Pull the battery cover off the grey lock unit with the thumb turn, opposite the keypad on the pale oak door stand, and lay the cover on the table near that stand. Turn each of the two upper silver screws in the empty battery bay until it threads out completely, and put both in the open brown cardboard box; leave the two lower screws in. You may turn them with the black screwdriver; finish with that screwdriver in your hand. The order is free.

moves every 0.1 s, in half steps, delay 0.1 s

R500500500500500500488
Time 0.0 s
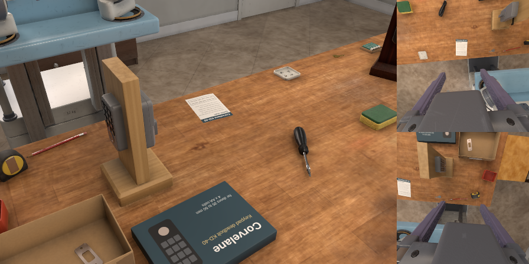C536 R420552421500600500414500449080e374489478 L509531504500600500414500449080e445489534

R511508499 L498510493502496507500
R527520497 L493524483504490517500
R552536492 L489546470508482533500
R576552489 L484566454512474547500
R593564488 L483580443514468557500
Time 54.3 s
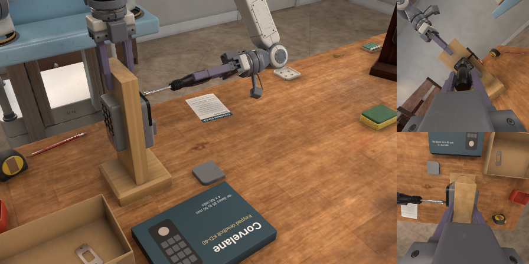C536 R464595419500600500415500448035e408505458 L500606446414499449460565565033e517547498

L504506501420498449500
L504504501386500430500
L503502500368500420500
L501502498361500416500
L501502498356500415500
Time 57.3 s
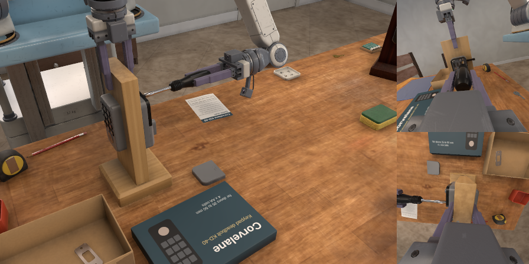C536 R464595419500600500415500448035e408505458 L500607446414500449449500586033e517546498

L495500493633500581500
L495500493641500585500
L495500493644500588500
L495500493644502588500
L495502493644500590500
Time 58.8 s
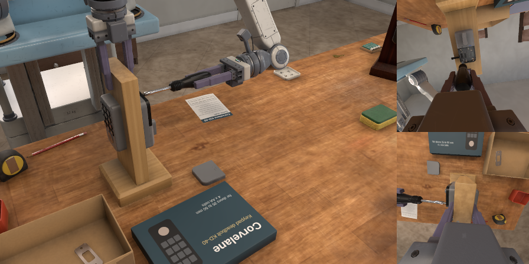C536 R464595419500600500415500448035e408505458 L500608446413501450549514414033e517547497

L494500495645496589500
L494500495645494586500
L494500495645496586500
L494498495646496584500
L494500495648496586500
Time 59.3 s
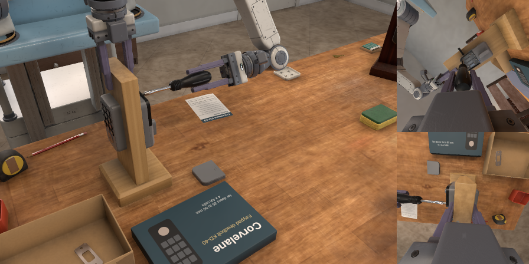C536 R464595419500600500415500448035e408505458 L500607446413499450515595472033e517548497

L494500495648496586500
L495500493648498586500
L495500493640498579500
L495500493605500559500
L494502495563500534500
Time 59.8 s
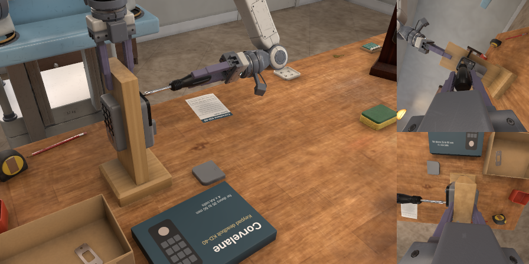C536 R464595419500600500415500448035e408505458 L500607446414499449465574557033e517547497

hold
L494502495515500505500
hold
hold
hold
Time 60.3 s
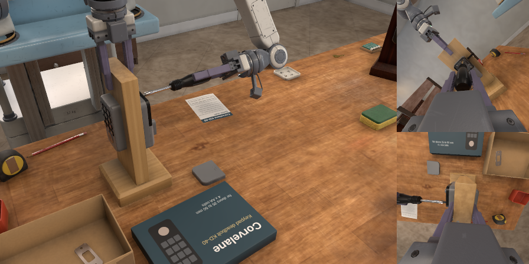C536 R464595419500600500415500448035e408505458 L500606446414499449460564566033e517547498

L498504499
L503504500497500495500
L504504501460500473500
L504506501418500448500
L503502500384500429500
L502504501368500420500
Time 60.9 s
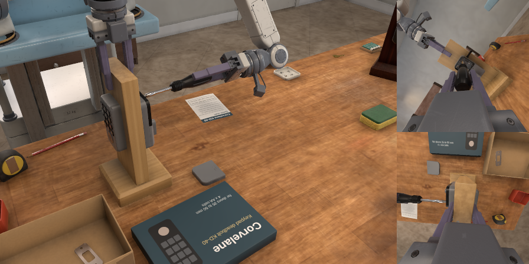C536 R464595419500600500415500448035e408505458 L500607446414500449476588541033e517547498

L501504498361500416500
L501504498358500417500
L503502497356500415500
L503500497356500415500
L503500497356500415500
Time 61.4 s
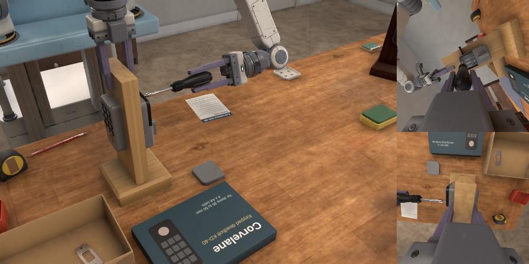C536 R464595419500600500415500448035e408505458 L500608446414500449529582451033e518548498

L503500497356500415500
L503500497358500414500
L503500497358500414500
L503498497358500414500
L501498498358500414500
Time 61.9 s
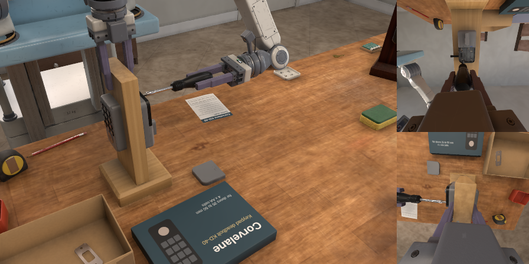C536 R464595419500600500415500448035e408505458 L501608446414500449551486415033e518548497

L501496498358500414500
L500496500358500414500
L500496500358502414500
L500496500355502414500
L500496500355502414500
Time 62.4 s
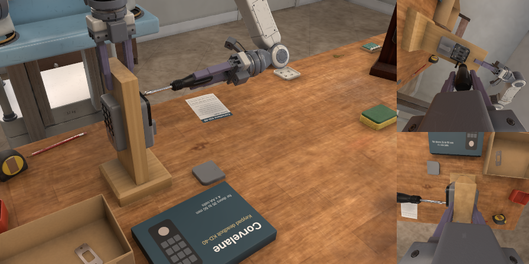C536 R464595419500600500415500448035e408505458 L501607446414500449516405473033e517547497

L500498500356500415500
L499498502358500414500
L500498503358500414500
L500498503358500414500
L499500504356500415500
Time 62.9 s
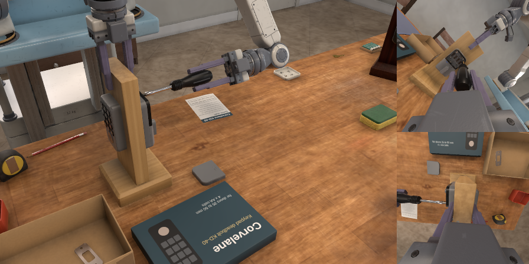C536 R464595419500600500415500448035e408505458 L501607446414500449463430562033e517547498

L497500503356500415500
L497502503364500419500
L494502498399500439500
L491500495448500468500
L492500493515500510500
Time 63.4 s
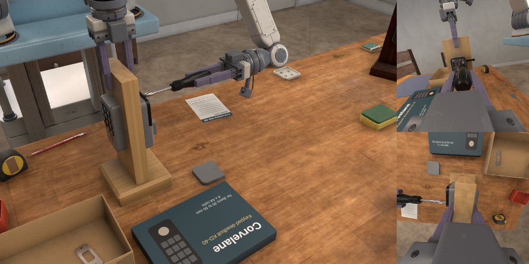C536 R464595419500600500415500448035e408505458 L500607446414500449449514585033e517546498

L494498495573500544500
L495498493614500570500
L495498493633500581500
L495500493642500586500
L495500493643500589500
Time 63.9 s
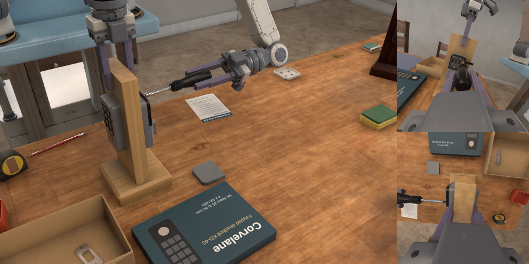C536 R464595419500600500415500448035e408505458 L500607446414501448457443570033e517546498

L495500493643500589500
L495502493644500590500
L495502493644500590500
L494502495644500590500
L494502495644500590500
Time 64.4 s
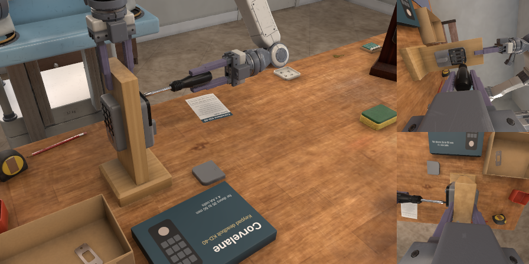C536 R464595419500600500415500448035e408505458 L500607445414502449506401486033e517547497

L493500496644500590500
L493500496644498590500
L493500496644498590500
L493500496644498590500
L493500496644496590500
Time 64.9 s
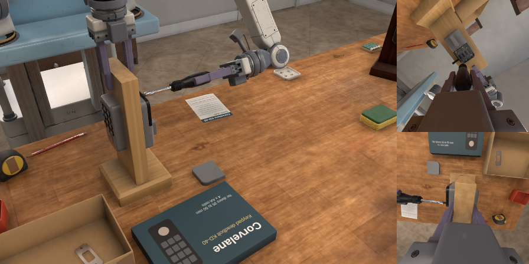C536 R464595419500600500415500448035e408505458 L500608446413502450547470417033e517547497

L493500496644496590500
L493500496645496589500
L494500495645496589500
L494498495645496586500
L494498495645496586500
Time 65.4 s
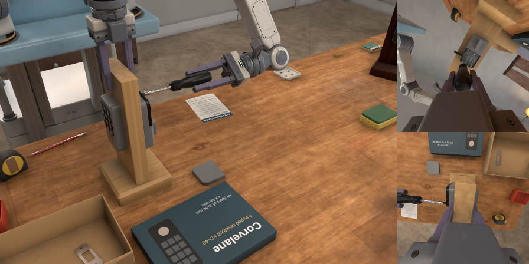C536 R464595419500600500415500448035e408505458 L500608446413500451534572440033e517548497

L494498495646496584500
L494500495648496586500
L494500492648496586500
L494500492648498586500
L494500492640498579500
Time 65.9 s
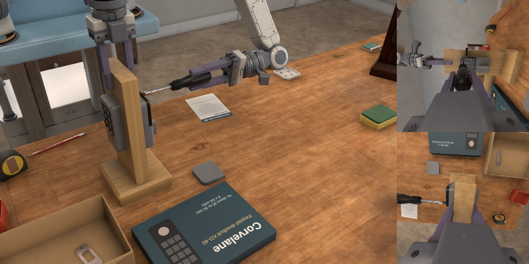C536 R464595419500600500415500448035e408505458 L500607447414498450481594529033e517547497

L492500493605498559500
L492502493563498534500
hold
L492504493515500505500
hold
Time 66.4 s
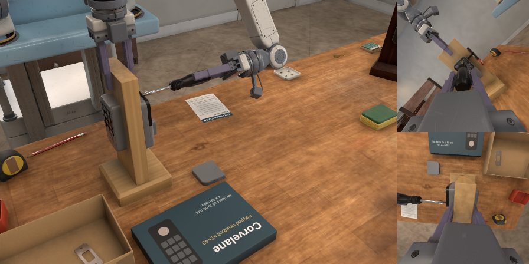C536 R464595419500600500415500448035e408505458 L500607446414498449460565565033e517547498

hold
hold
L500502497
L503502500498500496500
L504502501473500479500
L504504501443500462500
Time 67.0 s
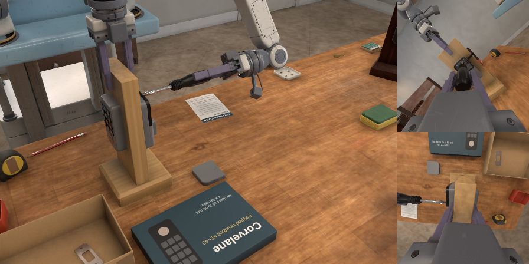C536 R464595419500600500415500448035e408505458 L500607446414499449461567564033e517547498

L504502501420500449500
L502502501408500444500
L500502500402500442500
L500502500405500444500
L500502500429500460500
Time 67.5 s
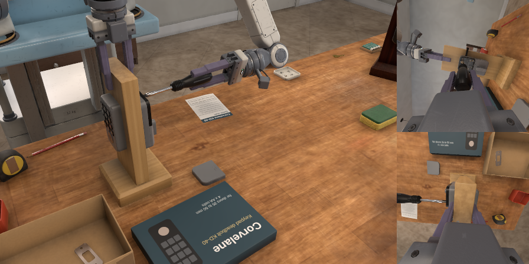C536 R464595419500600500415500448035e408505458 L500607447414500449492599514033e517547498

L500500500457500476500
hold
L501500498
hold
hold
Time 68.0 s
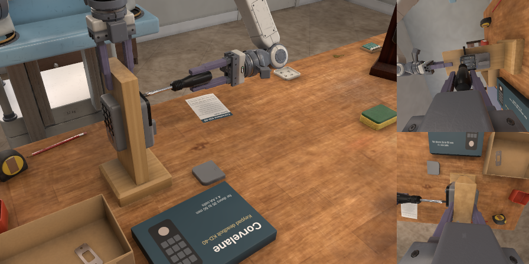C536 R464595419500600500415500448035e408505458 L500607447414500449503600495033e518547498

L500502500463500479500
L500502500426500454500
L501502498395500435500
L501502498381500429500
L503502497376500427500
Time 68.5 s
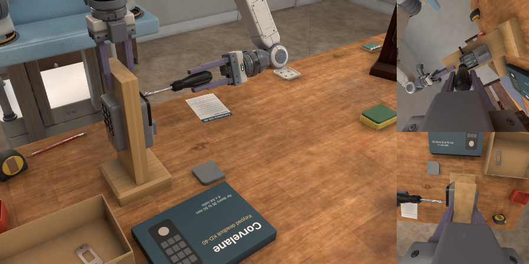C536 R464595419500600500415500448035e408505458 L500608446414500449529583453033e518547498

L503502497376500427500
L503500497374500425500
L503500497375500424500
L503500497375500424500
L503500497375500424500
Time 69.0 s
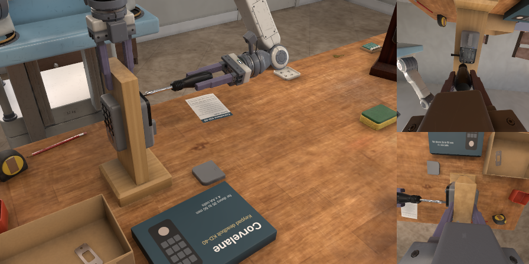C536 R464595419500600500415500448035e408505458 L501608446414500449551501414033e518548498

L503498497374502425500
L503498497373502424500
L501498498373500424500
L501498498374500425500
L501496498374500425500
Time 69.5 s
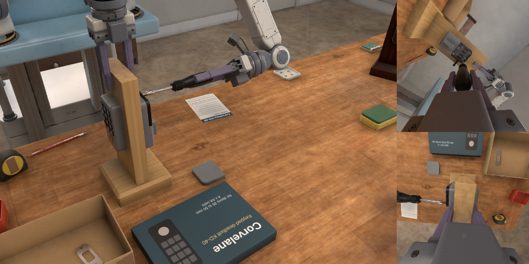C536 R464595419500600500415500448035e408505458 L501607445414500449529417452033e518548497

L501496498380500428500
L500498500411500447500
L500498500448500468500
hold
hold
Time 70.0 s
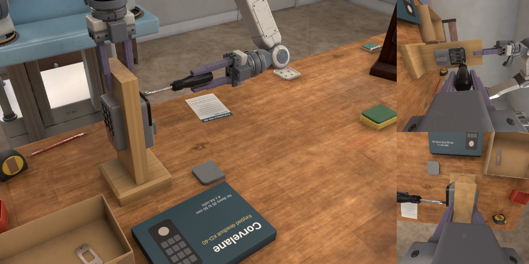C536 R464595419500600500415500448035e408505458 L501607445414500449497400504033e517547497

hold
hold
L500500500460500476500
L500498500417500452500
L499498502385500432500
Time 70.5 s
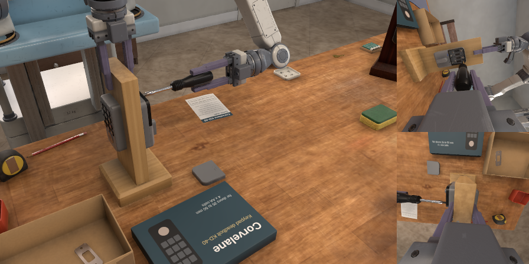C536 R464595419500600500415500448035e408505458 L501607445414500449487403520033e517547497

L500498503371500423500
L500498503365500420500
L500498503364500419500
L499498502362500418500
L499500502370500421500
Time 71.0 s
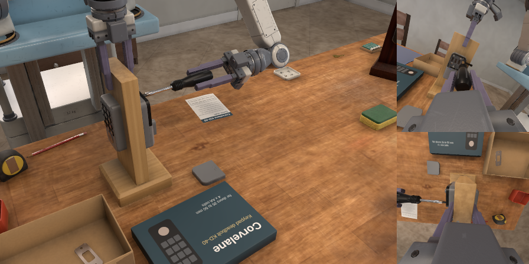C536 R464595419500600500415500448035e408505458 L501606446414500449451470582033e517547498

L499500502405500442500
L499500502442500466500
hold
L500500500491500495500
hold
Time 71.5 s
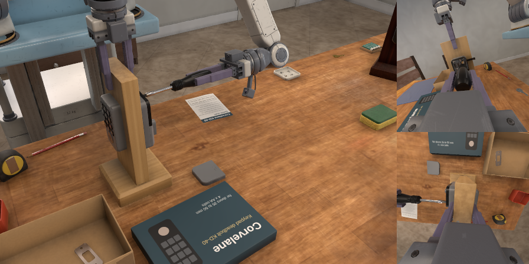C536 R464595419500600500415500448035e408505458 L500606446414500449450519584033e517546498

hold
L497498497
L493498496506500505500
L494498495542500525500
L497498495583500551500
L498498493617500572500
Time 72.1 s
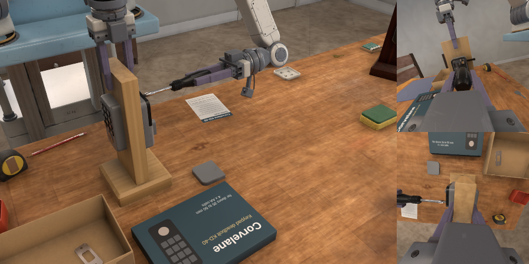C536 R464595419500600500415500448035e408505458 L500606446414500449449500586033e517546498

L498500493633500581500
L498502493639500586500
L498502493642500586500
L498504493644500588500
L498504493644500588500
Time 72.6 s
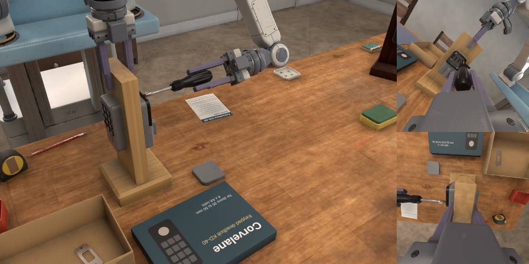C536 R464595419500600500415500448035e408505458 L501607445414501449474413542033e517546497

L498504496644498590500
L498504496644498588500
L497504497644498588500
L497504497644498588500
L496504499644496588500
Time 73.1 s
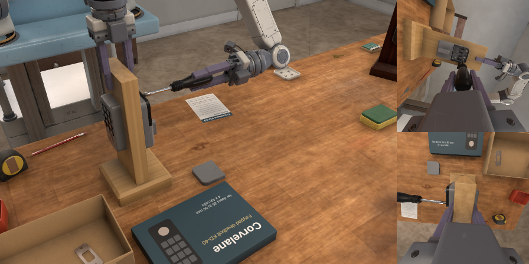C536 R464595419500600500415500448035e408505458 L501608445413501450527417451033e517548497

L496504499644496588500
L496504499644496588500
L494504500645496589500
L494502500647496587500
L494500500645496586500
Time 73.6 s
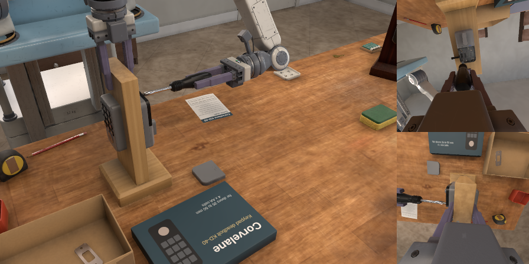C536 R464595419500600500415500448035e408505458 L500608446413500450549515414033e518548497

L496498499645496586500
L496498499645498586500
L496498499645498586500
L496498499646498584500
L497496497646498584500
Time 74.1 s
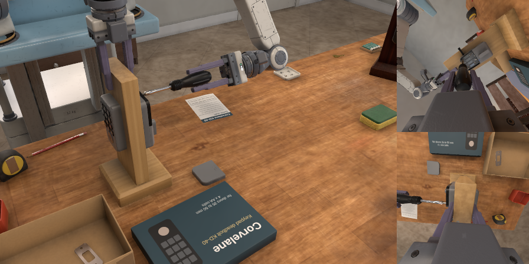C536 R464595419500600500415500448035e408505458 L500607447414499450515595473033e518547498

L495496496646498584500
L497496495646500584500
L497496495639500581500
L497498495604500561500
L497500495562500535500
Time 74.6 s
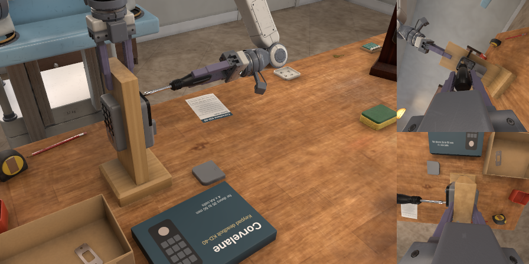C536 R464595419500600500415500448035e408505458 L500606447414500449465574558033e517546498

hold
hold
hold
hold
L502502501
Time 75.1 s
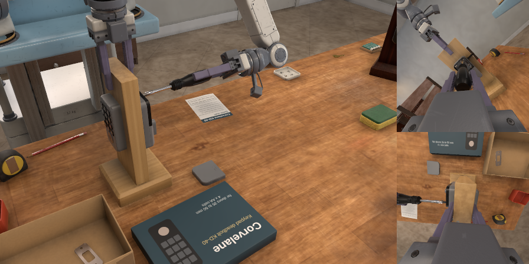C536 R464595419500600500415500448035e408505458 L500606446414500449460564566033e517546498

L507502504494500495500
L506504505458500475500
L506504505417500449500
L503504503383500430500
L502504501368500420500
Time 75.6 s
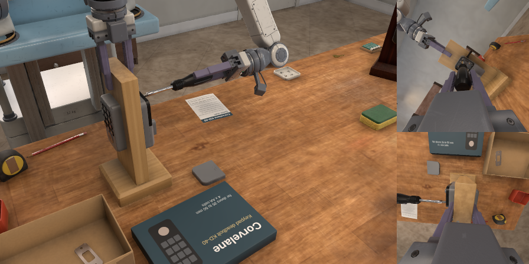C536 R464595419500600500415500448035e408505458 L501607447414500449476588541033e518547498

L500506500361500416500
L501506498359500415500
L501506498358500414500
L503504497358500414500
L504504495356502415500
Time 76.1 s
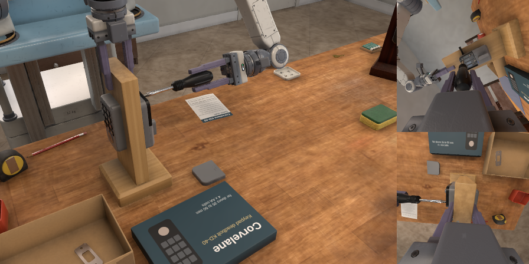C536 R464595419500600500415500448035e408505458 L501608447414500448529583452033e518547498

L504502495356502415500
L502502494356502415500
L502500494356500415500
L502498494358500414500
L504498495358500414500
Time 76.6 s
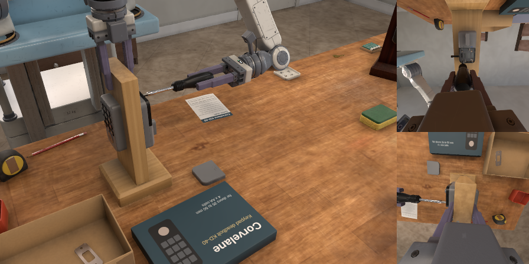C536 R464595419500600500415500448035e408505458 L501608446414500449550486415033e518549498

L504496495358500414500
L503496497356500415500
L503494497356500415500
L501494498356500415500
L501494498358500414500
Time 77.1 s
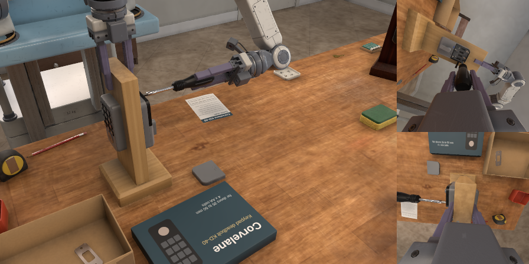C536 R464595419500600500415500448035e408505458 L502607445414500449516405473033e518548497

L500494500358500414500
L499494502358500414500
L499496504355500414500
L499496504355500414500
L499498504356500415500
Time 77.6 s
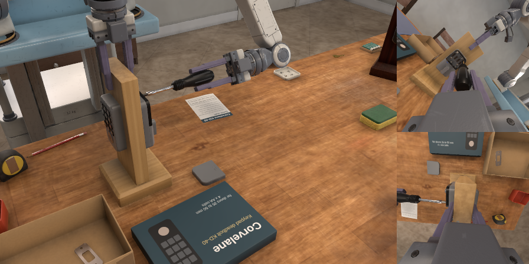C536 R464595419500600500415500448035e408505458 L501606446414500449463431562033e517547498

L499498504358500414500
L496500505365500418500
L492500501399500439500
L488500495448500468500
L491500492515500510500
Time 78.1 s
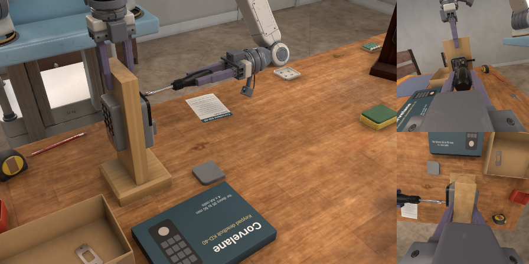C536 R464595419500600500415500448035e408505458 L500606446414500449449514585033e517546498

L495500493574500546500
L498500493613500568500
L499500492633500581500
L499502492641500585500
L499502492644500588500
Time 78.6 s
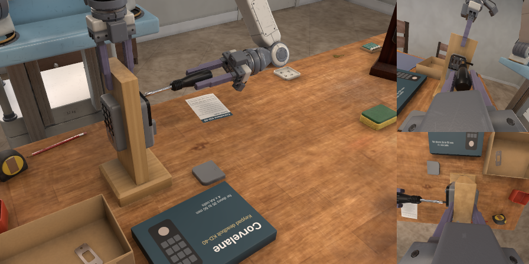C536 R464595419500600500415500448035e408505458 L500606445414501449458443570033e517546497

L498504493644498588500
L498504493645498589500
L498504496645498589500
L498506496645498589500
L497506497644498588500
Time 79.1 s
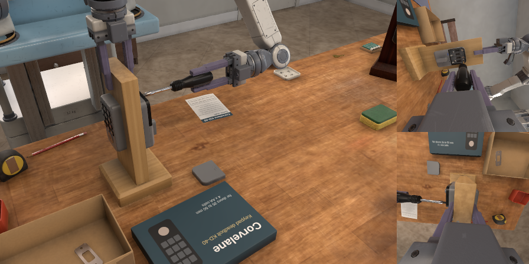C536 R464595419500600500415500448035e408505458 L501607445414501450507401486033e517548497

L497506497644498588500
L496504499645498586500
L496504499647498587500
L496504499647496587500
L494504500647496587500
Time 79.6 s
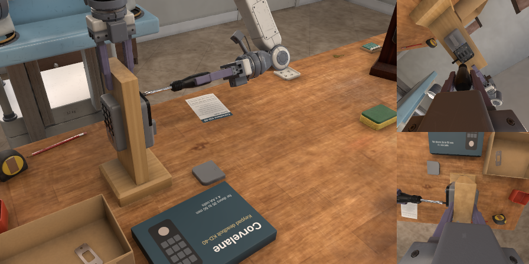C536 R464595419500600500415500448035e408505458 L500608446413500450548470417033e517548497

L494502500647496587500
L494500500645498586500
L494500500645498586500
L496498499645498586500
L496498499648498586500
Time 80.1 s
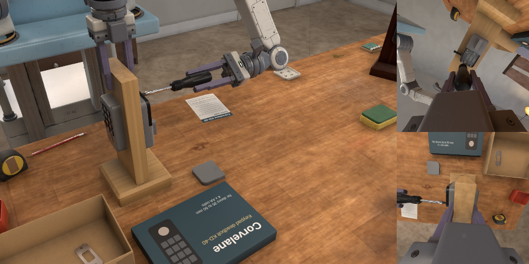C536 R464595419500600500415500448035e408505458 L500608447414499449534572440033e518548498

L496496499648500586500
L496496499648498586500
L497496497645498586500
L495496496645500586500
L497496495638500582500
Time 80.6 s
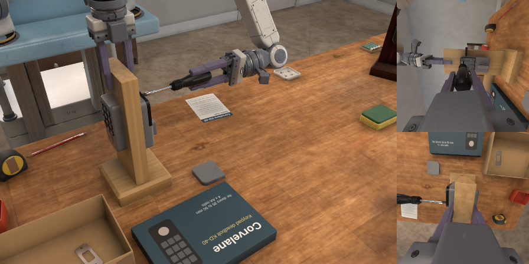C536 R464595419500600500415500448035e408505458 L500607447414499449482594529033e517547498

L497496495604500561500
L497498495564500537500
hold
hold
hold
